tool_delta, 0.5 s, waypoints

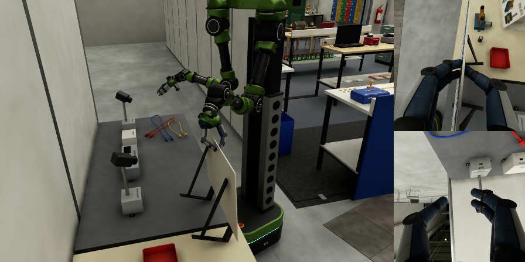R -298 667 2132, -81 57 -15, 18 0 -98, 44, tips 0 -31 145, 12 29 147, -12 29 147. L 62 549 1019, 24 71 -67, -96 7 -27, 0, tips 0 13 143, 12 -2 144, -12 -2 144. Base. Camera 899, -1 42 91, 100 3 0

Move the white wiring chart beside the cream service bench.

R500500500500500500501t500501500i500501500m500501500 L491578502515500516500t500477487i500519488m500521487 B500500500
